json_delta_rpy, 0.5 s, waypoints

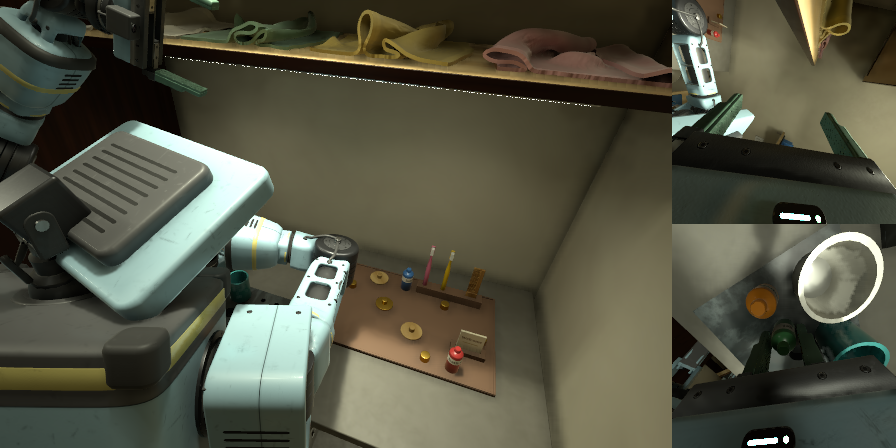R 428 -25 52, 0 1 -100, 81 -58 0, 36. L 355 -129 647, -22 -92 -32, -4 -31 95, 110. Base. Camera -203 -317 734, 82 -2 -57, 0 -100 3

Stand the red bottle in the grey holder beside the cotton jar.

{"right": {"position": {"x": -3.1, "y": -16.9, "z": 56.5}, "rotation": {"roll": 0.1, "pitch": -0.1, "yaw": -1.3}}, "left": {"position": {"x": 0.1, "y": 0.1, "z": -0.1}}, "base": {"forward": -0.1, "left": 0.2, "turn_left": 0.0}}
